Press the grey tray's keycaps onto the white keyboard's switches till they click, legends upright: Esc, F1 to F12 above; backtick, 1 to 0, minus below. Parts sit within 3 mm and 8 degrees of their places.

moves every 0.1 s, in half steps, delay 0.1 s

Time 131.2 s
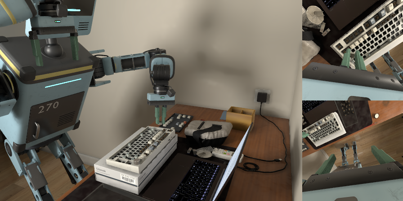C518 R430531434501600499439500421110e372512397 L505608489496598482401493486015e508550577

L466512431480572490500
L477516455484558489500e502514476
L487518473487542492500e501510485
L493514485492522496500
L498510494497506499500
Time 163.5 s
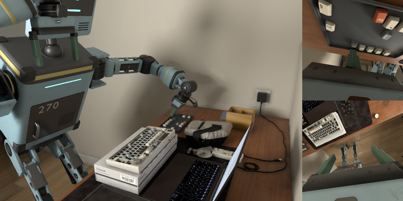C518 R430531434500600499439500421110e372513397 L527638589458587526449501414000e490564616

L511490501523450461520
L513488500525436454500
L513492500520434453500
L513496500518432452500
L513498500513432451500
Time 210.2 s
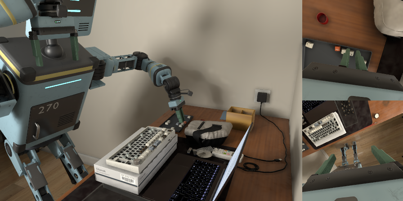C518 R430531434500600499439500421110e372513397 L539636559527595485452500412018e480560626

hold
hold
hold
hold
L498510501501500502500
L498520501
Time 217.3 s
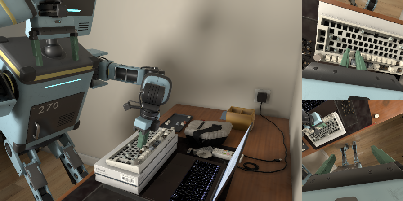C518 R430531434500600499439500421110e372513397 L487616457478597511547500588018e502566528

hold
hold
hold
L500504500
L500510500
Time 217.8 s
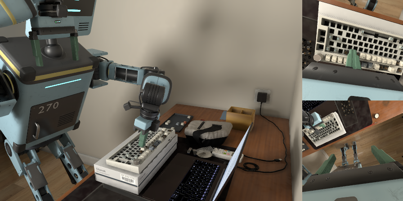C518 R430531434500600499439500421110e372513397 L487616457478597511547500588000e502566528

L500516500
L500520500
L500522500
L498528501
L498532501
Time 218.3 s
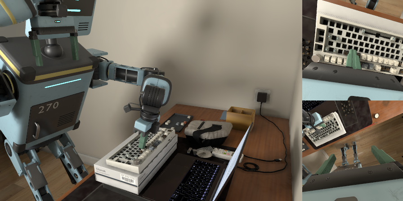C518 R430531434501600499439500421110e372513397 L487618457478597511547501588000e502568528

hold
hold
L498506501
L499484503
L502472506
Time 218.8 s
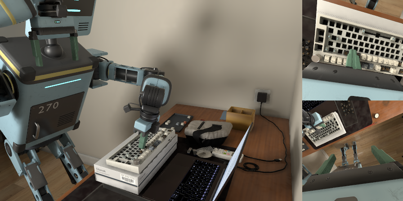C518 R430531434500600499439500421110e372513397 L487617457478597511547500588000e502568528

L508468516500498500500
L516472535501484496500
L527476554501468489523e525478563
L541482577501454485500
L549488595503442484500
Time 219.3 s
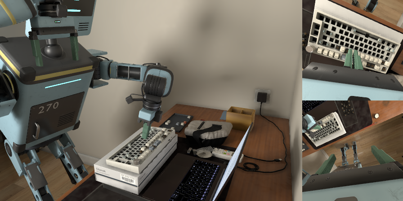C518 R430531434501600499439500421110e372513397 L491610466482598508532498595012e505563536

L552494605501436485500
L554498604499436484500
L556502604497436484500
L556504604496436487500
L556506606494436487500
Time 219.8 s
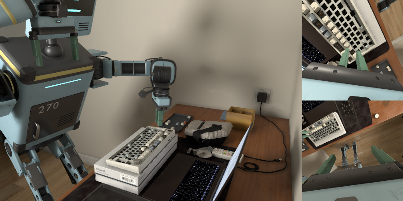C518 R430531434501600499439500421110e372513397 L506609495494600499472499596023e509562569

L556508606492436490500e470494618
L556510606491436491500e462492612
L556512606489436491500
L556514606487438492500
L559512607485438492500
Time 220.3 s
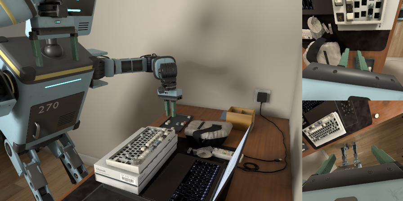C518 R430531434500600499439500421110e372513397 L524612526508599488419514557023e497561607

L559516607484438495500
L559518607482438496500
L559520607480438498500
L559524607480438498500
L557528607478438499500
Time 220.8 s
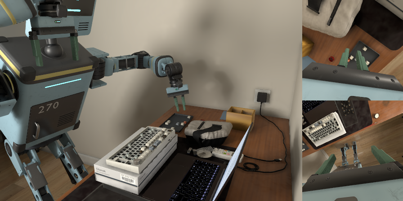C518 R430531434501600499439500421110e372513397 L539616552519596480402521505023e483559624

L556530606475440500500e453492537
L556538604473440501500e461498530
L553544600473442501500e471500520
L542544583473444503500
L531544561474448504500
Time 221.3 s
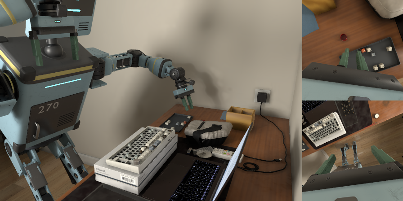C518 R430531434501600499439500421110e372513397 L554627580532590472416513448023e472557633

L521538537478458503500
L511532521482470502500
L505522509490484501500
L501514504
hold
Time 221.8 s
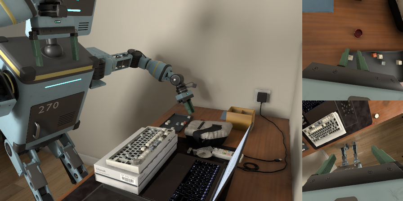C518 R430531434501600499439500421110e372513397 L558635588538587467435500424023e471557634

L500502500
L499502498
hold
L500500500
hold
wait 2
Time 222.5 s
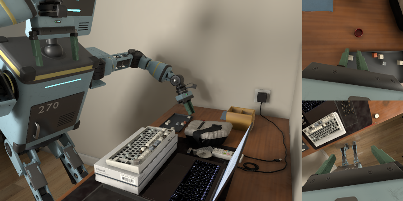C518 R430531434500600499439500421110e372513397 L558636588538587467434500425023e471557633

L500500500500500500477
hold
hold
hold
L500504500
L499514503499500498500
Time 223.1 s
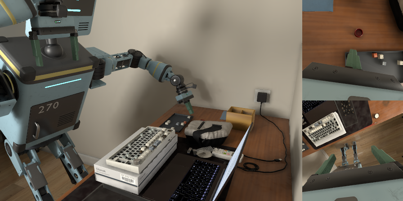C518 R430531434500600499439500421110e372513397 L558636588538587467434500425000e471557633

L499520503
L500516500
L500512500
L500508500
L500506500
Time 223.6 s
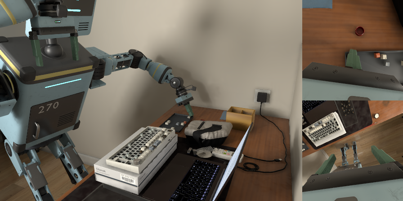C518 R430531434500600499439500421110e372513397 L558639588539586467434501425000e472558633

hold
L498500501
L495498504
L492500507
L490500508
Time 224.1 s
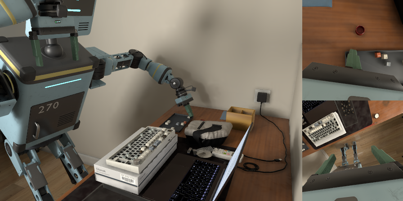C518 R430531434500600499439500421110e372513397 L557640589539586467434501424000e471558633

L492500507
hold
hold
hold
L500492500
L500484500
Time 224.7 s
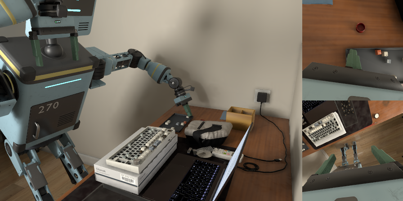C518 R430531434500600499439500421110e372513397 L556640590539586467434501425000e470557634

L500486500
L500494500503504501500
L499498496513528502500
L496496495524556502520
L494496496527570506500
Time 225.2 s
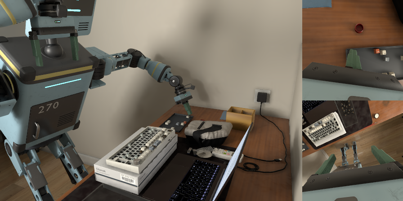C518 R430531434500600499439500421110e372513397 L555637590533589468424505435000e472557633

L493496498523574507500
L490498501519574506500
L491498503515576506500
L489500504511576507500
L489502504507576508500
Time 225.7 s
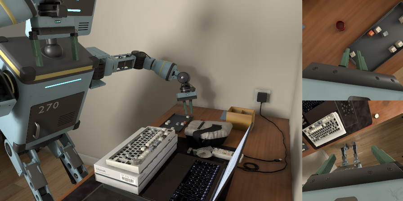C518 R430531434500600499439500421110e372513397 L553637590509595471401508493020e478559628

L491504505503576508500
L493504504501574508500
L494502502498562507500
L496500501496544506500
L499502503497522503500
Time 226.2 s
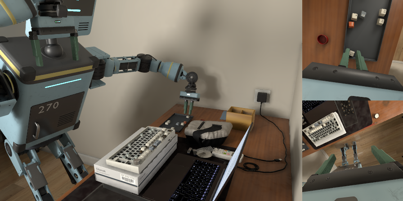C518 R430531434500600499439500421110e372513397 L551637591484596476418501557020e487563620

L498502501500508500500
L500502500
hold
L501502502
hold
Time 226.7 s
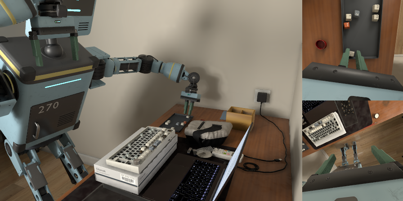C518 R430531434500600499439500421110e372513397 L551638591480595477425500566020e489564618

hold
hold
L500510500
L501520502501500497500
L501520502
L500514500
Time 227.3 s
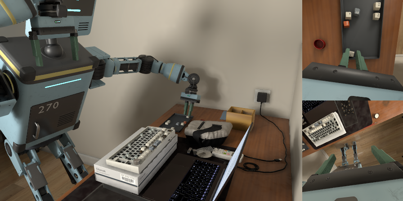C518 R430531434500600499439500421110e372513397 L551641592481596478424501566020e489564618

L499510498
hold
L502502499
L502502499500500500497
hold
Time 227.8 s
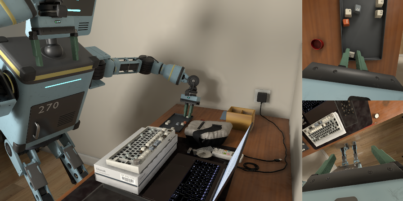C518 R430531434500600499439500421110e372513397 L551642592482596478424501566020e489565617

L500500500500500500497
hold
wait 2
L499488496
L496474493
L489460479500498500500
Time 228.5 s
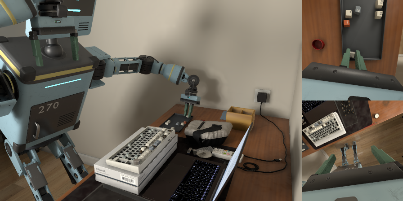C518 R430531434500600499439500421110e372513397 L551641591482596478424501565016e489565618

L480450460
L471444434500496500500
L461446414500496500500
L454450401498496501500
L453456398498494501500
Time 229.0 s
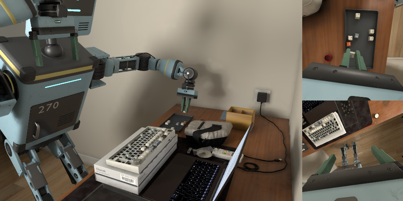C518 R430531434500600499439500421110e372513397 L543627575483596477423501563016e485561622

L454462395498494501500
L454466393498496501500
L452470394500496500500
L451474392500494500500
L451476392497494499500e532500464
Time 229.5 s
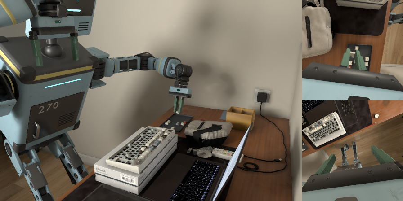C518 R430531434500600499439500421110e372513397 L530617546484596476420502559016e488561619

L451478392497496499500
L451478392498496501500
L451482390498494501500
L452484389499494498500
L452484389499494498500e541500421
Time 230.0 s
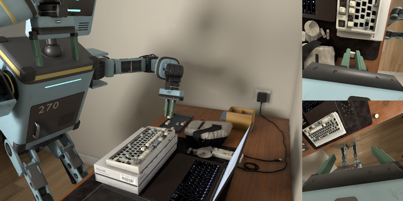C518 R430531434500600499439500421110e372513397 L515611513487596473417504555016e500562602

L451486392498494501500e537498416
L451490392498496501500e533502409
L451494390498496501500e529500404
L450496388497494499500
L451498390
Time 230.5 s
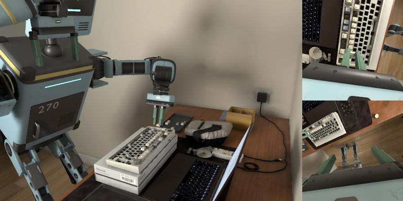C518 R430531434500600499439500421110e372513397 L502609486488595472414504551016e507562581

L452502394497496499500
L459508410497494499500
L468514429
L480516452500496500500
L488518470
